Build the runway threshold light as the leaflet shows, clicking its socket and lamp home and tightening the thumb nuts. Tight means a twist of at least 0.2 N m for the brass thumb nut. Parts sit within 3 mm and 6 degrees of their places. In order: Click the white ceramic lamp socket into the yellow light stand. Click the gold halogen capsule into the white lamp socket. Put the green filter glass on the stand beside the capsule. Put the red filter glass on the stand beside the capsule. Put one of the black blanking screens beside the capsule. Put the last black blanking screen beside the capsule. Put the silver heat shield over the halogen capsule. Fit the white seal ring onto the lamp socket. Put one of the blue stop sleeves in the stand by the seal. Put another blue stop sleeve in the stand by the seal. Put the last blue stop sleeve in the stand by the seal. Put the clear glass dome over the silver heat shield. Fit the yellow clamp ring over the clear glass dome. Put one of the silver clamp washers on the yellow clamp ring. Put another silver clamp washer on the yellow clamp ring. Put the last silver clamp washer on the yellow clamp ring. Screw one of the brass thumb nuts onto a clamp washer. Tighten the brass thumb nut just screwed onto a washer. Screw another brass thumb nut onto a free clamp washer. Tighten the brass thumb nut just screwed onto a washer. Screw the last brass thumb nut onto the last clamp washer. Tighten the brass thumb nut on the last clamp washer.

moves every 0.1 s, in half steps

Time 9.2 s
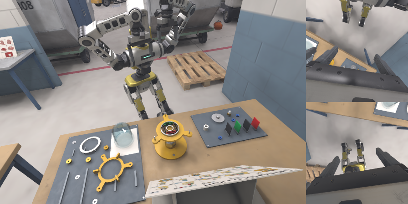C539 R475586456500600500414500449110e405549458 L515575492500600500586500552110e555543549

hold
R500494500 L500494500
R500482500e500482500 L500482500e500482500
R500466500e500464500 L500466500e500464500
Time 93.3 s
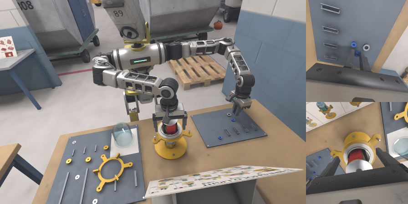C539 R506629360500600500400500498110e440571390 L600660405500600500483500599016e599587475

R473414510e471446506 L416460448
R442436515500502500500 L416458448
R417464523 L413460449499498502500
R402494530502502501460 L414460447
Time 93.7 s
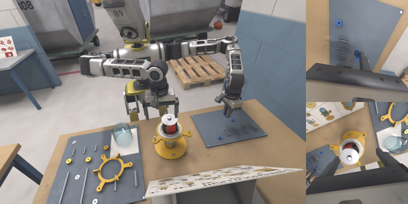C539 R495614364500600499400500499110e427561390 L581651393500600500483500598016e598581462

R398514530502502501460 L415460445
R400530531500502500460 L414458447500500500500
R400542531500500500475 L416458448
R402544530502500501500e401512514 L417460446
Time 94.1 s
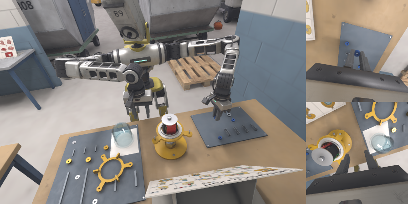C539 R472620370500600499400500500045e403562390 L563642382500600500482500598016e592575446

R402544530e407512521 L416460448500498500500
R405544529502502501500e407518525 L414458447
R410542529e414522529 L414458447
R418536526 L417460446
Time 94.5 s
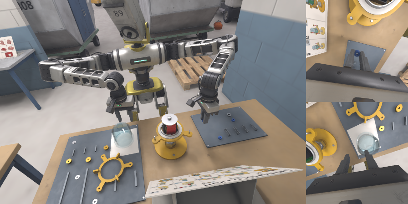C539 R452630377500600500400500501045e382565395 L544632370500600500481500598016e581570431

R439528518 L423462451
R459518512 L430468456
R480510506 L451484468
R495502502500502500500 L469500481
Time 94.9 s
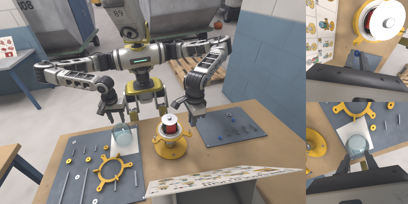C539 R442634380500600500400500501045e373569400 L529626361500600500481500598016e569567420

L487504490
hold
R500500500
hold
L502504501
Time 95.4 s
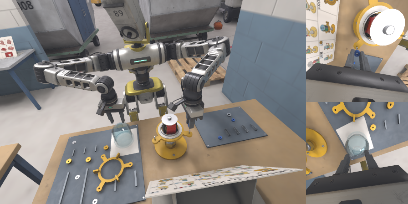C539 R442634380500600500400500501045e373569400 L527626359500600500481500598016e568567419

L500522500
L501538498
L500538500
L500526500
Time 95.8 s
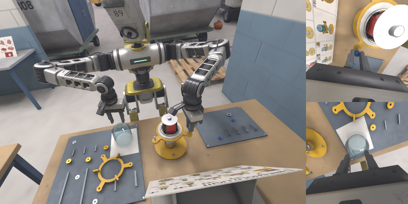C539 R442634380500600500400500501045e373569400 L527633359500600500481500598016e568570418

L500514500
hold
hold
hold
L500510500
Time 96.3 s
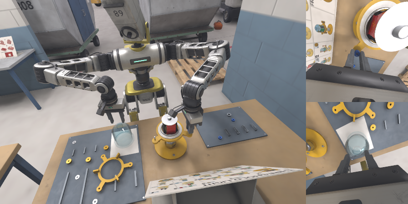C539 R442634380500600500400500501045e373569400 L527634359500600500481500598016e568571418

L500520500
L500522500
L501520498500498500511
hold
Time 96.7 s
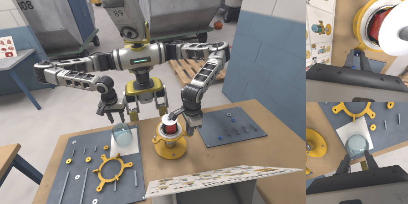C539 R442634380500600500400500501045e373569400 L527639359500600500481500598028e568573417

hold
L500500500
L500498500
L500488500
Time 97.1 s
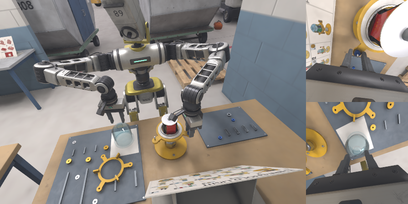C539 R442634380500600500400500501045e373569400 L527639359500600500481500598027e568573417

L500476500
L500468500
L505466503
L526470516500492500500
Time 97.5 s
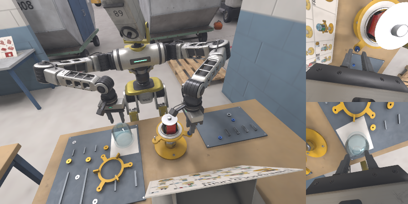C539 R442634380500600500400500501045e373569400 L528632360500600500480500598027e568570418

L549478532500482500500e538482537
L571504542500476500500
L580528546500474500505
L583540549500474500500
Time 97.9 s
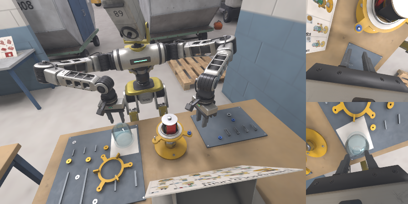C539 R442634380500600500400500501045e373569400 L544634369500600500462500593032e579570429

L583542549500472500500
L583542549500472500500
L585540550502472501500
L585540550502472501500
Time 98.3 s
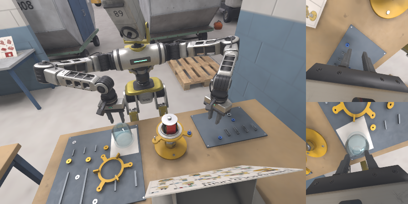C539 R442634380500600500400500501045e373569400 L563643380500600500443500582032e590575443

L583542549500472500500e530516564
L581540549501472498500e525514565
L581538549501474498500
L583542549500474500500
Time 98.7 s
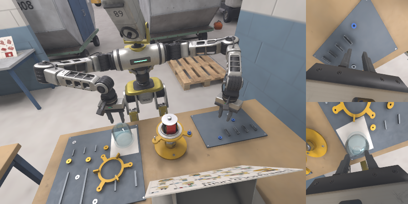C539 R442634380500600500400500501045e373569400 L581652391500600500427500569032e596580457

L583542549500472500500
L577538547500474500500
L569532541501478498500
L552524531501482498500
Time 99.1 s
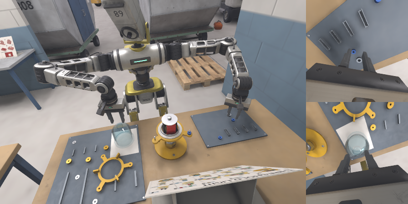C539 R442634380500600500400500501045e373569400 L597660400500600500416500554032e599585469

L533516520500488500500
L515508509
L505502503
hold
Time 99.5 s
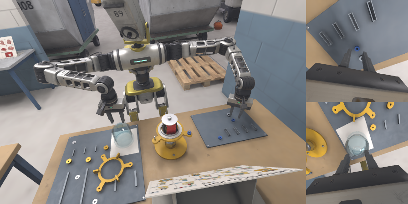C539 R442634380500600500400500501045e373569400 L600662402500600500414500551032e599586471

hold
L498518499
L498534499
L500538500
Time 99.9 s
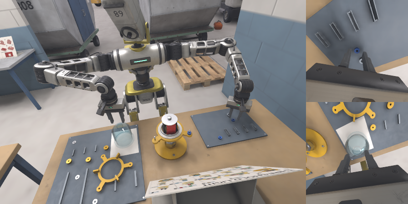C539 R442634380500600500400500501045e373569400 L600667402500600500414500551032e599586470

L501532498
L500520500
hold
hold
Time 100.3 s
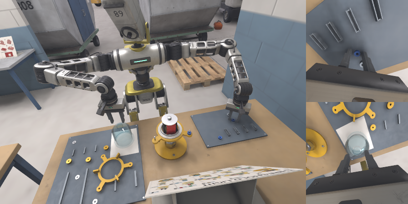C539 R442634380500600500400500501045e373569400 L600670402500600500414500551032e599587469

L500500500500500500468
hold
hold
hold
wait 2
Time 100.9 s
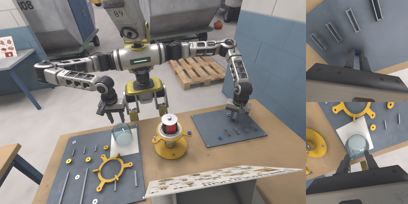C539 R442634380500600500400500501045e373569400 L600670402500600500414500551016e599587469

L500488500
L496474500
L471462496
L442454491
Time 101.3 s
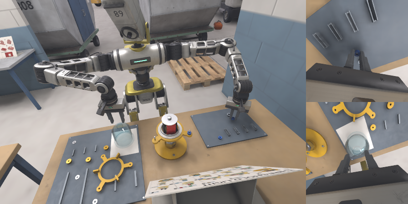C539 R442634380500600500400500501045e373569400 L598665402500600500414500551016e599586470

L416454490500498500500
L404456489
L400460487
L400460487e492478459
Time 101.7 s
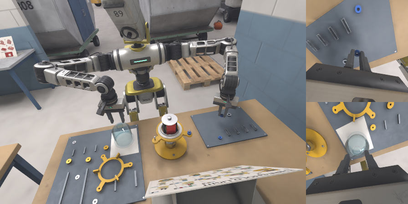C539 R442634380500600500400500501045e373569400 L578655399500600500414500550016e599584467

L398460488e490472451
L399460489
L400460487500498500500
L400460487
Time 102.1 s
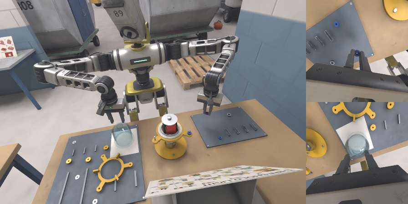C539 R442634380500600500400500501045e373569400 L555646397500600500413501550016e596579455

L398458486
L398458486e464464430
L400460487e456462429
L399460489e450466431
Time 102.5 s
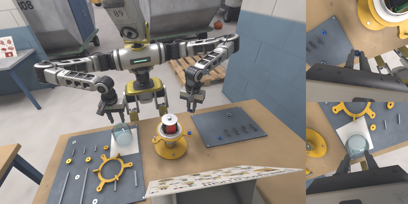C539 R442634380500600500400500501045e373569400 L533637394501600500413501550016e588571440

L399460489499498502500e443464434
L402460488e436464438
L407462488e436474442
L416468487e439480450
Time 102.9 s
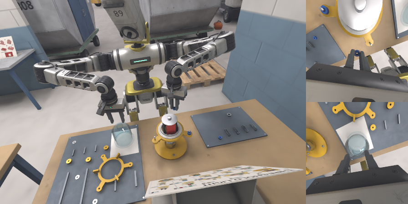C539 R442634380500600500400500501045e373569400 L511628391500600499413501549016e574564426

L440484492e452486465
L462498496
L484502497
L496502498
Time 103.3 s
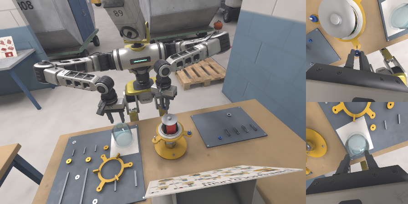C539 R442634380500600500400500501045e373568400 L502627390500600499413500549016e567562420

hold
hold
L500520500
L500540500
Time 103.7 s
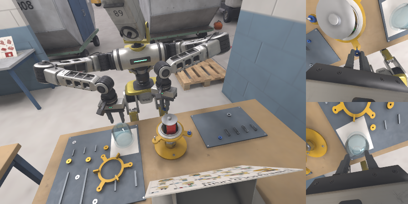C539 R442634380500600500400500501045e373568400 L502630390500600499413500549016e567563420

L500540500
L500526500
L500512500
L500506500
